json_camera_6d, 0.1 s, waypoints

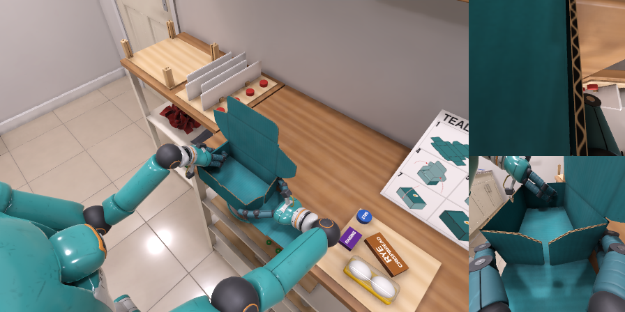R 79 121 870, -65 -32 69, 72 -55 42, 126, tips 0 -84 139, 12 80 142, -12 81 142. L -53 -6 977, 55 -3 83, -73 -51 47, 4, tips 0 10 143, 12 -11 144, -12 -11 144. Base. Camera 1646, -4 -65 -76
{"right": {"position": [0.079, 0.121, 0.870], "rotation": [-0.246, -0.776, -0.581, 0.722, -0.547, 0.424], "gripper": 0.126, "thumb": [0.000, -0.084, 0.139], "index": [0.012, 0.080, 0.142], "middle": [-0.012, 0.081, 0.142]}, "left": {"position": [-0.053, -0.006, 0.977], "rotation": [-0.409, 0.861, 0.302, -0.725, -0.507, 0.466], "gripper": 0.004, "thumb": [0.000, 0.010, 0.143], "index": [0.012, -0.011, 0.144], "middle": [-0.012, -0.011, 0.144]}, "base": [0.000, 0.000, 0.000]}

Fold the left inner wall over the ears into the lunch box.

{"right": {"position": [0.079, 0.121, 0.871], "rotation": [-0.251, -0.775, -0.580, 0.719, -0.550, 0.424], "gripper": 0.126, "thumb": [0.000, -0.089, 0.136], "index": [0.012, 0.086, 0.139], "middle": [-0.012, 0.089, 0.137]}, "left": {"position": [-0.052, -0.004, 0.977], "rotation": [-0.412, 0.863, 0.294, -0.726, -0.506, 0.466], "gripper": 0.000, "thumb": [0.000, -0.006, 0.135], "index": [0.012, -0.002, 0.141], "middle": [-0.012, 0.007, 0.137]}, "base": [0.000, 0.000, 0.000]}
